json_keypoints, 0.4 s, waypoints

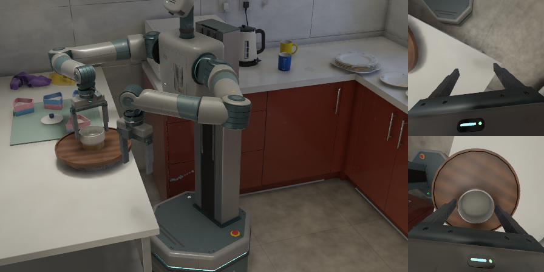R 518 -49 122, 0 0 -100, 100 -6 0, 117. L 544 373 179, 0 0 -100, -26 97 0, 104. Base. Camera 1265 1701 1104, -53 -70 -48, -79 61 0
{"right": {"points": [517.5, -49.0, 242.2, 449.0, -44.8, 122.1, 586.0, -53.7, 122.2]}, "left": {"points": [544.5, 373.0, 299.4, 528.3, 433.1, 179.4, 560.4, 312.9, 179.4]}, "base": [0.0, 0.0, 0.000]}

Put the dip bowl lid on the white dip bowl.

{"right": {"points": [519.6, -124.8, 276.9, 471.1, -122.0, 156.9, 568.2, -128.3, 156.9]}, "left": {"points": [544.2, 373.0, 299.7, 528.0, 433.0, 179.7, 560.1, 312.8, 179.7]}}
